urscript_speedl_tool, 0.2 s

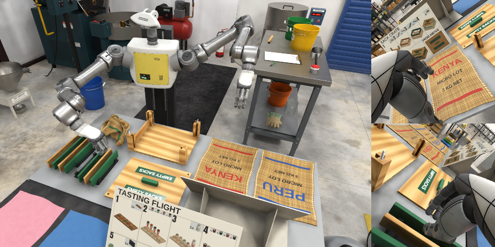R -382 804 859, 11 99 -3, 95 -11 -30, 14, tips 16 35 134, 25 66 135, 7 66 135, -11 67 132. L 288 644 1079, 0 100 0, 27 0 96, 104, tips 9 10 133, 25 -112 135, 6 -113 135, -11 -113 131. Base. Camera 918, 1 60 80, 100 -2 0

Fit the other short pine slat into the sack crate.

speedl(in_tool([-0.092, -0.031, 0.088, -0.02, 0.03, 0.05]), a=5) # right
rq_move(220) # right
set_thumb([0.000, 0.000, 0.000]) # right
set_index([0.000, 0.000, 0.000]) # right
set_middle([0.000, 0.000, 0.000]) # right
set_ring([0.000, 0.000, 0.000]) # right
speedl(in_tool([-0.002, 0.000, 0.001, 0.00, 0.00, 0.00]), a=5) # left
rq_move(0) # left
set_thumb([0.000, 0.000, 0.000]) # left
set_index([0.000, 0.000, 0.000]) # left
set_middle([0.000, 0.000, 0.000]) # left
set_ring([0.000, 0.000, 0.000]) # left
set_base([0.000, 0.000, 0.00])
